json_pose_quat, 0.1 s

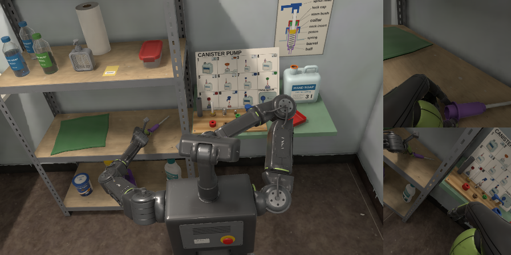R 280 3 808, 0 0 -100, 100 0 0, 96, tips 15 -12 123, 21 106 124, 4 106 125, -13 107 122, -28 104 102. L 737 317 590, 62 -43 -66, -57 -82 -1, 12, tips 15 -27 125, 15 -65 126, 6 -44 74, -10 -40 66, -21 -39 60. Base. Camera -606 -2 1742, 76 4 -65, -2 -100 -9
{"right": {"position": [0.280, 0.003, 0.808], "rotation": [0.002, -0.707, -0.707, -0.001], "gripper": 0.096, "thumb": [0.015, -0.012, 0.123], "index": [0.021, 0.106, 0.124], "middle": [0.004, 0.106, 0.125], "ring": [-0.013, 0.107, 0.122], "little": [-0.028, 0.104, 0.102]}, "left": {"position": [0.737, 0.317, 0.590], "rotation": [0.121, 0.868, -0.271, 0.397], "gripper": 0.012, "thumb": [0.015, -0.027, 0.125], "index": [0.015, -0.065, 0.126], "middle": [0.006, -0.044, 0.074], "ring": [-0.010, -0.040, 0.066], "little": [-0.021, -0.039, 0.060]}, "base": [0.000, 0.000, 0.000]}

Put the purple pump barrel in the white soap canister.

{"left": {"gripper": 0.000, "thumb": [0.016, -0.034, 0.123], "index": [0.016, -0.058, 0.124], "middle": [0.006, -0.044, 0.073], "little": [-0.021, -0.039, 0.059]}}
